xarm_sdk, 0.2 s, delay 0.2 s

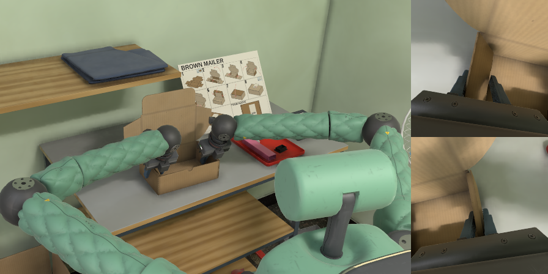R 894 -92 36, 48 7 -87, 14 -99 0, 17. L 865 117 40, 47 7 -88, 14 -99 0, 47. Base. Camera -506 530 972, 80 -35 -48, -38 -93 5
right.set_servo_cartesian([893.9, -91.7, 36.1, -179.7, -29.1, 7.9])
right.set_gripper_position(133)
left.set_servo_cartesian([864.7, 116.5, 39.7, -179.7, -28.4, 7.8])
left.set_gripper_position(359)
base.move(0.0, 0.0, 0.0)

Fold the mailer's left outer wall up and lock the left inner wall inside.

right.set_servo_cartesian([893.7, -90.8, 36.4, -179.6, -29.1, 7.9])
right.set_gripper_position(187)
left.set_servo_cartesian([863.4, 134.1, 31.9, -177.9, -28.9, 8.0])
left.set_gripper_position(315)
base.move(0.0, -0.1, -0.1)
